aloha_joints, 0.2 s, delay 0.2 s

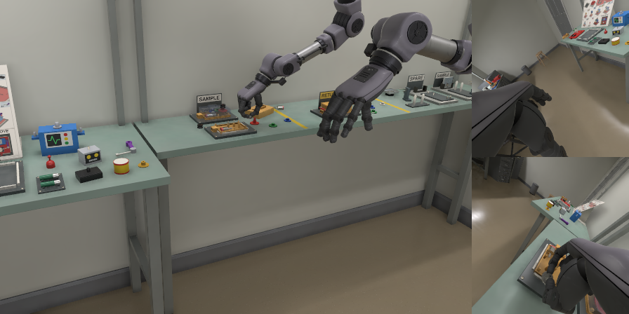R joints -29 9 96 9 -28 0, 286 -322 49, 3 1 -100, 100 1 3, 0, tips 15 35 108, 22 56 110, 5 44 64, -12 41 58, -27 39 52. L joints -10 30 119 21 -69 15, 435 380 272, 0 0 -100, -100 0 0, 96, tips 15 12 123, 26 -105 124, 5 -106 125, -16 -106 122, -40 -102 103. Torso joints 680. Base. Camera 1027 1029 587, -41 -81 -41, -90 44 3
[-0.174, 0.523, 2.071, 0.373, -1.205, 0.260, 1.00, 0.015, 0.012, 0.123, 0.026, -0.105, 0.124, 0.005, -0.106, 0.125, -0.016, -0.106, 0.122, -0.040, -0.102, 0.103, -0.503, 0.161, 1.675, 0.162, -0.497, 0.004, 0.00, 0.015, 0.035, 0.108, 0.022, 0.056, 0.110, 0.005, 0.044, 0.064, -0.012, 0.041, 0.058, -0.027, 0.039, 0.052, 0.680, 0.000, 0.000, 0.000]

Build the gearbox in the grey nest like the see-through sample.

[-0.174, 0.523, 2.072, 0.373, -1.205, 0.259, 1.00, 0.015, 0.012, 0.123, 0.026, -0.105, 0.124, 0.005, -0.106, 0.125, -0.016, -0.106, 0.122, -0.040, -0.102, 0.103, -0.352, 0.034, 1.530, -0.494, -0.620, 0.845, 0.01, 0.016, 0.039, 0.107, 0.022, 0.052, 0.108, 0.005, 0.044, 0.064, -0.011, 0.041, 0.058, -0.027, 0.039, 0.052, 0.680, 0.000, 0.000, 0.000]
